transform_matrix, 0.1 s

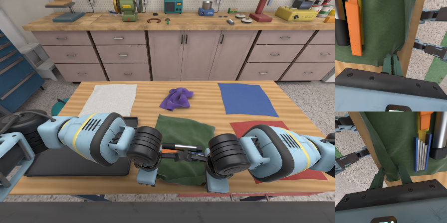R 286 -138 875, 1 -2 -100, 100 -10 1, 39. L 303 49 875, -1 -1 -100, -99 16 0, 5. Base. Head 0 49. Camera 165 0 1363, 66 0 -75, 0 -100 0
right matrix: 0.097 0.995 0.005 0.286 0.995 -0.097 -0.019 -0.138 -0.018 0.007 -1.000 0.875; gripper: 0.039
left matrix: -0.163 -0.987 -0.006 0.303 -0.987 0.163 -0.011 0.049 0.012 0.004 -1.000 0.875; gripper: 0.005
base: 0.000 0.000 0.000
head: -0.001 0.849

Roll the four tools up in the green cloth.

right matrix: 0.096 0.995 0.004 0.283 0.995 -0.096 -0.019 -0.137 -0.018 0.006 -1.000 0.875; gripper: 0.033
left matrix: -0.162 -0.987 -0.004 0.304 -0.987 0.162 -0.012 0.049 0.013 0.002 -1.000 0.874; gripper: 0.006
